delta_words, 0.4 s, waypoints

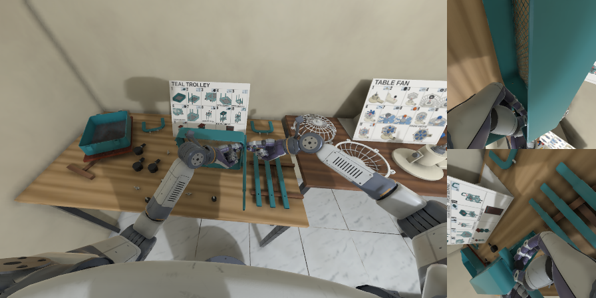R 111 461 419, -99 0 11, 4 93 36, 14, tips 14 32 124, 24 60 125, 6 61 126, -10 43 56, -22 42 51. L 67 463 409, 89 -6 45, -1 -99 -11, 0, tips 16 -41 124, 17 -52 125, 7 -45 62, -10 -44 56, -22 -42 51. Base. Head 5 49. Camera 619, 0 76 65, 100 0 0

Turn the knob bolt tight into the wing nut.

R right 0 tipnear 46 ccw 1 tipleft 5 close 14t502511497i498494498m500494498r500500500l501499501 L right 0 tipaway 0 open 1t504466482i507532481m500500500r500500500l500500500 B500500500 E500500
